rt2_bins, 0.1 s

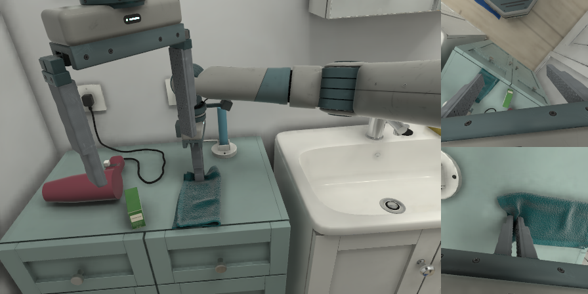R 733 -315 21, -3 3 -100, -66 75 4, 8. L 520 -53 312, 0 0 -100, 0 100 0, 128. Camera 227 117 500, 60 -62 -51, -74 -67 -6

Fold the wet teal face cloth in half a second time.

0 123 133 135 128 128 128 243 128 128 128 128 128 128 0
